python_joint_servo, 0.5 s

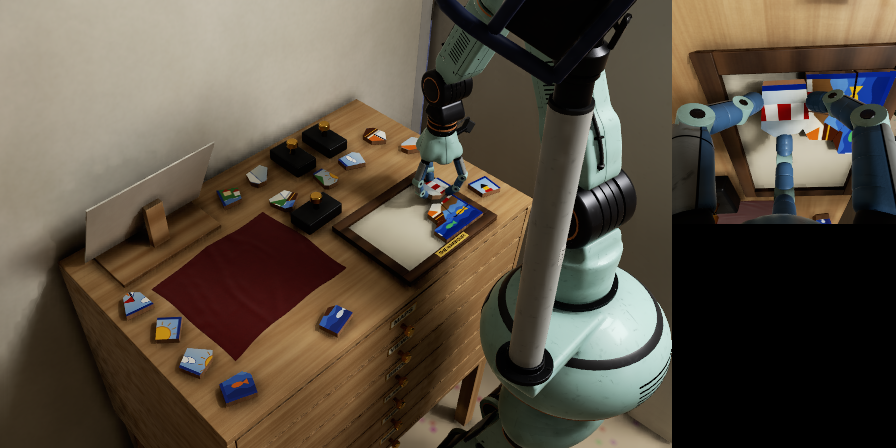R joints 12 17 133 2 26 -161, 337 -71 49, -1 0 -100, -84 54 0, 45, tips 0 -30 146, 27 16 147, -26 16 146. Torso joints 314. Base. Camera -338 895 1027, 52 -51 -69, -70 -71 0
arm.servo_j([0.202, 0.298, 2.322, 0.032, 0.446, -2.803])
arm.gripper.move(0.045)
arm.move_thumb(0.000, -0.030, 0.146)
arm.move_index(0.027, 0.016, 0.147)
arm.move_middle(-0.026, 0.016, 0.146)
torso.move(0.314)
base.move(0.000, 0.000, 0.000)

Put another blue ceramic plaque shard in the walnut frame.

arm.servo_j([0.201, 0.323, 2.325, 0.033, 0.418, -2.793])
arm.gripper.move(0.030)
arm.move_thumb(0.000, -0.024, 0.144)
arm.move_index(0.019, 0.011, 0.144)
arm.move_middle(-0.020, 0.012, 0.144)
